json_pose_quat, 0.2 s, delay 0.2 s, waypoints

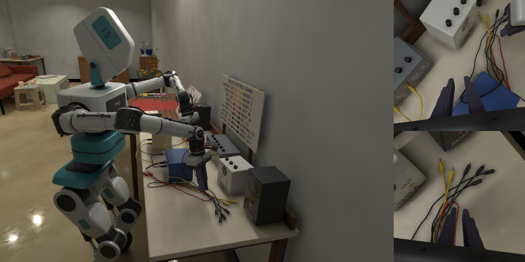R 595 -155 66, 21 -10 -97, -43 -90 0, 15. L 527 73 166, 32 -13 -94, -38 -93 0, 23. Base. Camera 661 -1071 696, -11 93 -36, 99 13 4
{"right": {"position": [0.595, -0.155, 0.066], "rotation": [0.025, 0.968, -0.221, 0.113], "gripper": 0.015}, "left": {"position": [0.527, 0.073, 0.166], "rotation": [0.035, 0.966, -0.190, 0.171], "gripper": 0.023}, "base": [0.000, 0.000, 0.000]}

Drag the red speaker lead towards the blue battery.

{"right": {"position": [0.590, -0.153, 0.029]}, "left": {"rotation": [0.038, 0.966, -0.191, 0.169]}, "base": [-0.001, 0.000, 0.000]}
